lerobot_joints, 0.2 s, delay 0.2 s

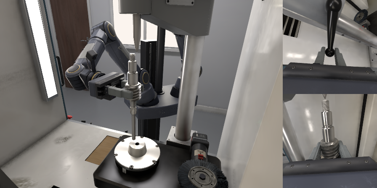R joints 56 20 19 81 75 68 -113, 558 -430 429, 82 57 0, 57 -82 0, 47. L joints 85 -42 126 68 -37 56 -10, 461 -142 570, 93 2 -36, -33 -33 -88, 26. Torso joints 531. Camera 973 -598 619, -83 38 -41, 41 91 1
{"right_j1.pos": 55.8, "right_j2.pos": 20.4, "right_j3.pos": 19.1, "right_j4.pos": 81.1, "right_j5.pos": 75.1, "right_j6.pos": 68.4, "right_j7.pos": -113.4, "right_grip.pos": 43, "left_j1.pos": 84.6, "left_j2.pos": -41.6, "left_j3.pos": 126.2, "left_j4.pos": 67.6, "left_j5.pos": -37.2, "left_j6.pos": 56.3, "left_j7.pos": -10.0, "left_grip.pos": 24, "t1.pos": 531.3}

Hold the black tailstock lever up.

{"right_j1.pos": 55.0, "right_j2.pos": 20.8, "right_j3.pos": 19.4, "right_j4.pos": 80.9, "right_j5.pos": 75.3, "right_j6.pos": 67.4, "right_j7.pos": -113.5, "right_grip.pos": 34, "left_j1.pos": 84.5, "left_j2.pos": -41.5, "left_j3.pos": 126.1, "left_j4.pos": 67.6, "left_j5.pos": -37.5, "left_j6.pos": 56.3, "left_j7.pos": -10.4, "left_grip.pos": 0, "t1.pos": 531.8}
